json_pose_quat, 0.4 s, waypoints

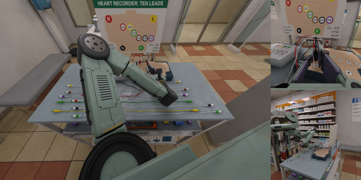R 653 -284 981, 100 -9 -4, -9 -100 1, 11. Base. Camera 228 -28 1344, 60 -23 -76, -36 -93 0
{"arm": {"position": [0.653, -0.284, 0.981], "rotation": [0.035, 0.720, -0.026, 0.693], "gripper": 0.011}, "base": [0.000, 0.000, 0.000]}

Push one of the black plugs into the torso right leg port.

{"arm": {"gripper": 0.000}}
